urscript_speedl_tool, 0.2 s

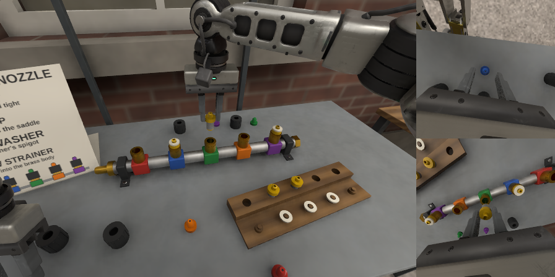R 6 256 387, 0 100 0, -100 0 -8, 27. L -300 353 75, 3 93 -36, -100 0 -8, 45. Base. Camera 1247, 0 65 76, 100 0 0

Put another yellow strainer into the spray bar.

speedl(in_tool([0.002, 0.000, 0.057, 0.00, 0.00, 0.00]), a=5) # right
rq_move(205) # right
speedl(in_tool([-0.005, 0.006, 0.039, 0.00, 0.04, 0.00]), a=5) # left
rq_move(150) # left
set_base([0.000, 0.000, 0.00])
